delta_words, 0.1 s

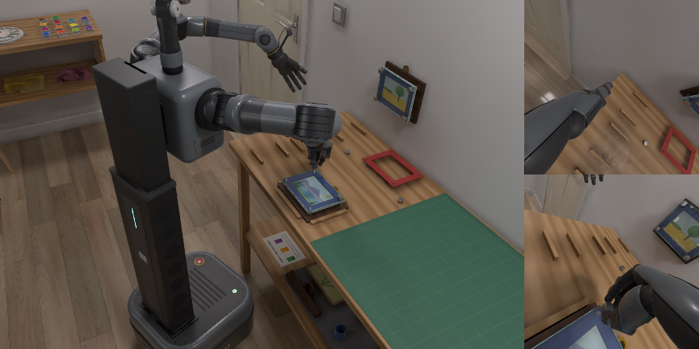R 197 987 1337, 0 100 0, 56 0 83, 11, tips 17 33 123, 25 63 124, 6 59 124, -14 43 56. L 157 839 1674, 56 50 -67, -22 -68 -70, 27, tips 58 -103 74, 33 -140 101, 6 -153 101, -22 -144 97. Base. Camera 1867, 0 61 79, 100 0 0

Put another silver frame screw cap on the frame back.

R left 1 down 10 close 11t501510497i499494498m500495498r500499500 L right 0 close 1t500500500i501497496m500501501r500500500 B500500500
